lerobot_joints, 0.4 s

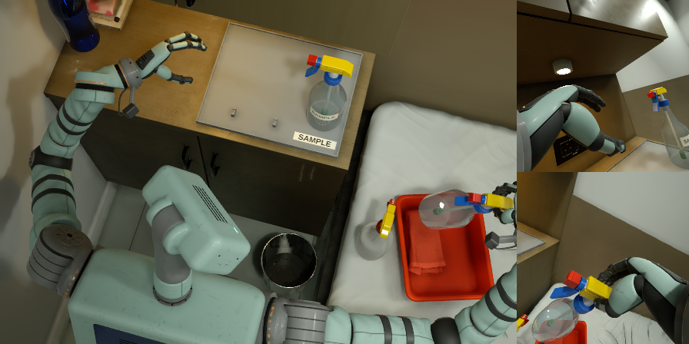R joints 29 72 62 96 128 -132 63, 461 -544 982, 23 33 -91, 97 -19 18, 17, tips 6 29 102, 21 56 105, 4 61 104. L joints 64 42 3 123 81 -69 56, 581 96 1020, 32 -78 -54, -69 20 -69, 62, tips 12 -2 104, 18 -76 105, 3 -77 105. Torso joints 70. Base. Camera 0 -189 2150, 33 8 -94, 26 -97 0
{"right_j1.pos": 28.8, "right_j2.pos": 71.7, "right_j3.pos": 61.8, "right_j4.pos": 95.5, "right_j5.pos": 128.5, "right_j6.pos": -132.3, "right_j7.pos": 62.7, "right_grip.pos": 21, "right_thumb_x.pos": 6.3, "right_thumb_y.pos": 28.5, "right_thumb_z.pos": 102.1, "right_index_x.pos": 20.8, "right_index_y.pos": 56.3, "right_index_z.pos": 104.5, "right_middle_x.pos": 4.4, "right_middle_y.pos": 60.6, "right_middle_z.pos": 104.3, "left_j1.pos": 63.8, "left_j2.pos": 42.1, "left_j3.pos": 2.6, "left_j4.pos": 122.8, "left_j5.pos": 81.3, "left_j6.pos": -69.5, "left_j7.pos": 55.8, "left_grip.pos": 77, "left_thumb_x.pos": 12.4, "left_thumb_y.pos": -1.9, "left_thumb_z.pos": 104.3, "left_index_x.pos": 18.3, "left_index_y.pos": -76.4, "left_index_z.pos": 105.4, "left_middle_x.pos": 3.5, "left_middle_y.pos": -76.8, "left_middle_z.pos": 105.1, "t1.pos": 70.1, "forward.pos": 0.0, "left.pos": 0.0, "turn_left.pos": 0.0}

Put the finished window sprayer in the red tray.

{"right_j1.pos": 28.0, "right_j2.pos": 66.1, "right_j3.pos": 59.8, "right_j4.pos": 99.7, "right_j5.pos": 102.8, "right_j6.pos": -135.9, "right_j7.pos": 60.3, "right_grip.pos": 3, "right_thumb_x.pos": 12.5, "right_thumb_y.pos": 54.9, "right_thumb_z.pos": 89.1, "right_index_x.pos": 18.5, "right_index_y.pos": 42.4, "right_index_z.pos": 99.6, "right_middle_x.pos": 3.9, "right_middle_y.pos": 46.8, "right_middle_z.pos": 99.3, "left_j1.pos": 64.1, "left_j2.pos": 42.2, "left_j3.pos": 2.6, "left_j4.pos": 122.8, "left_j5.pos": 81.3, "left_j6.pos": -69.6, "left_j7.pos": 56.0, "left_grip.pos": 77, "left_thumb_x.pos": 11.9, "left_thumb_y.pos": -1.6, "left_thumb_z.pos": 104.1, "left_index_x.pos": 18.3, "left_index_y.pos": -77.1, "left_index_z.pos": 105.3, "left_middle_x.pos": 3.4, "left_middle_y.pos": -76.6, "left_middle_z.pos": 105.1, "t1.pos": 69.4, "forward.pos": 0.0, "left.pos": -0.1, "turn_left.pos": 0.0}
